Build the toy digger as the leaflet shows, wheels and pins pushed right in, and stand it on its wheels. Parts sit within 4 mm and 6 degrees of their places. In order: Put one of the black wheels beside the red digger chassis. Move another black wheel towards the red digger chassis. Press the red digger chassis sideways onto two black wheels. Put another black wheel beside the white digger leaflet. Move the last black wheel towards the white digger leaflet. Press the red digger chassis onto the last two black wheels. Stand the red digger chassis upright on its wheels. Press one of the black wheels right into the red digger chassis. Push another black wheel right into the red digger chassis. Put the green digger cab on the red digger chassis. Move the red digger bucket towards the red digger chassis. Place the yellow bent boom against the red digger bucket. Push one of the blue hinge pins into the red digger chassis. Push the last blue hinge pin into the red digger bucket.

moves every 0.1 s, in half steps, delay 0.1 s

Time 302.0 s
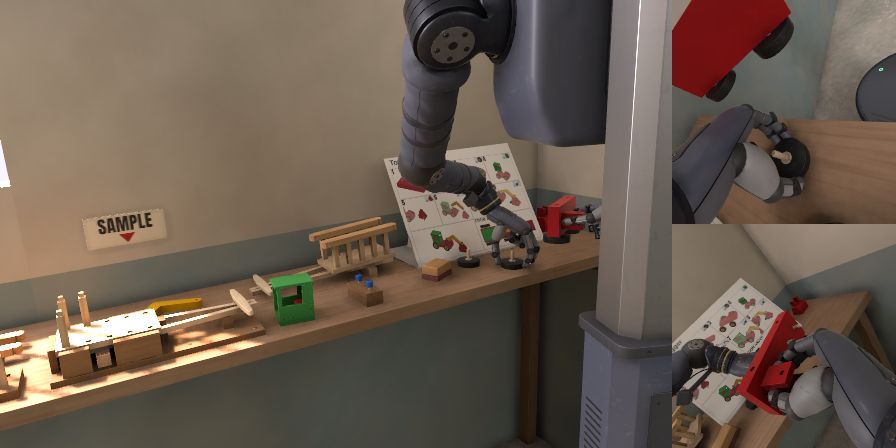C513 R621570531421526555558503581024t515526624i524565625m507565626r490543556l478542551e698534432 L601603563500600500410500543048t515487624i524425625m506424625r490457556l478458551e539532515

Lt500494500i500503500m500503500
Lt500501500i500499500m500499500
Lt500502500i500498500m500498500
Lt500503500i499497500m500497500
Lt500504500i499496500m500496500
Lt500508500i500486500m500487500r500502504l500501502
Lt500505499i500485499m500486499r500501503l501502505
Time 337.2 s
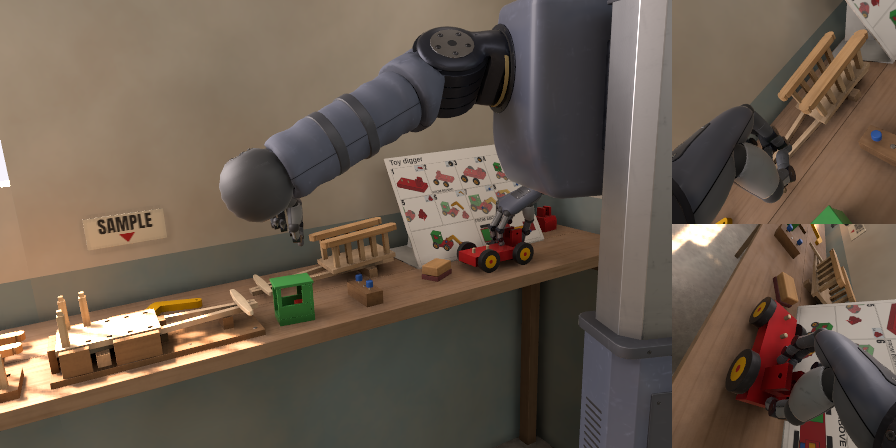C513 R604592577494597522402499479045t515517624i523577625m506577626r490540566l478539559e686543520 L474573530510599510499510401028t518475619i518420629m505443610r490460566l478461560e472523422

Lt498526500i504483496m501465507
Lt499511498m501482500
Lt500504499
hold
R499496498 L500500496t500495501i500504501m500506500
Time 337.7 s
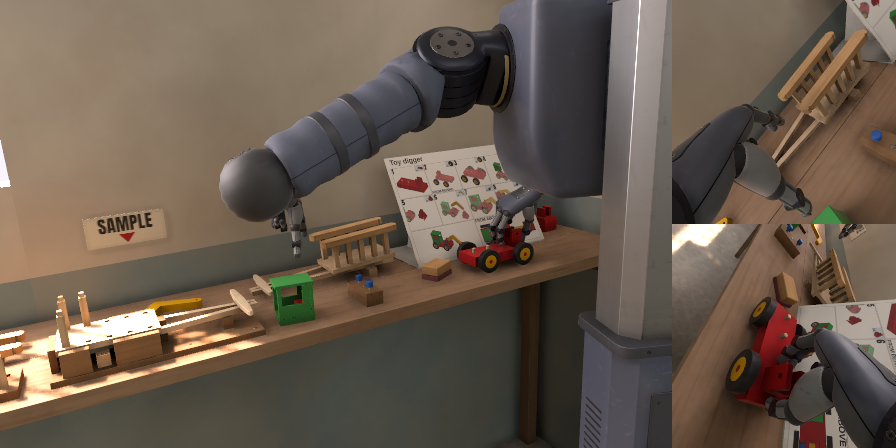C513 R604592577494597522402499479045t515517624i523577625m506577626r490540566l478539559e686543520 L474573530510599510499510401096t515512623i523394624m507394625r490460566l478461560e472523422

R502476495499500498500 L498500480496492497500t500488501i500512501m500513500
R507450492498500496500 L500502462495484496500t500492501i500512501m500512501e532526467
R520430503495504498500 L501502443494480494500t500495500m500506500e551540452
R535420518490506499500 L502500433493476492500t500497500m500503500e563544448
R541422530488508499500 L501502434492476493500t500489501i500501500m500505500r500500499l501500499e565540451
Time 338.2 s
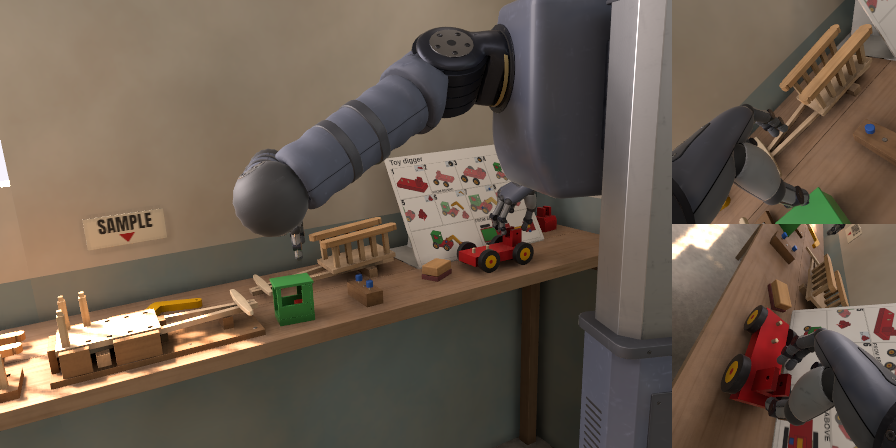C513 R607580577496598520402500481045t515517624i523577625m506577626r490540566l478539559e690537523 L474573520513599508512506401079t515501624i523408626m507407625r490460566l478461560e482530412

R542434536487510498500 L500504441492478493500t500498500i501500499m500501500r500500501l501500500e555526459
R535450531490508499500 L500502454494482494500t500489500i500504500m500505500r500500499l500500499e544522472
R523466522493506499500 L499502469495488496500t500503500i500499500m500498500r500500501l500499500e537526484
R513482511 L500500484497494499500t500504500l500499500e523520497
L500500496l501500500
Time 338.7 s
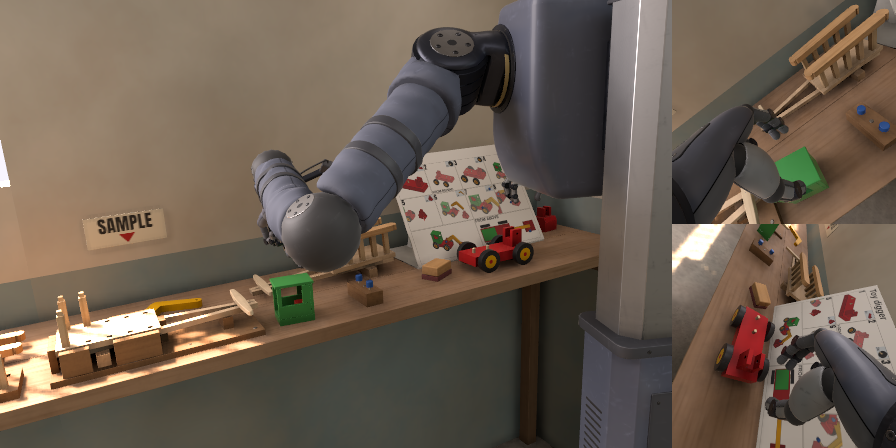C513 R616566584497599511401499488045t515517624i523577625m506577626r490540566l478539559e691531526 L474574507517598505529500404070t515494625i523409626m507410625r490460566l478461559e494537405

hold
hold
L503514501
L505530502
L507544501
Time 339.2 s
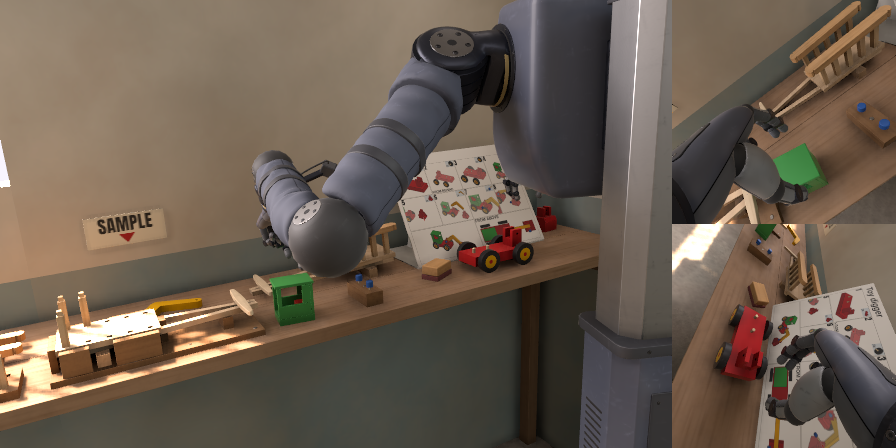C513 R616566584498599511401499488045t515517624i523577625m506577626r490540566l478539559e691531526 L475576507516599505529500404075t515498625i523408626m507408625r490460566l479461559e495538406

L507548501500498500500
L505540502
L504526503
L503514501
hold
